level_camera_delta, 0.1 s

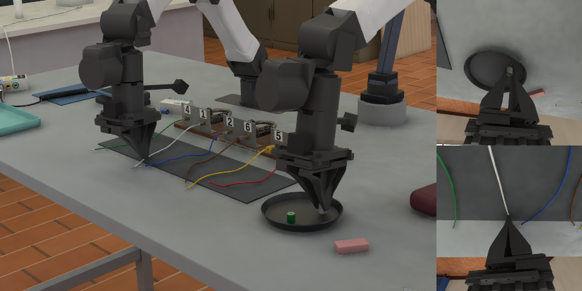R -155 458 1278, -4 100 -7, 82 0 -57, 0. L 140 452 1009, -12 98 -15, 77 0 -64, 11. Camera 1293, -1 33 94, 100 4 0

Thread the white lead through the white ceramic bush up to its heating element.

L500500500500500500497
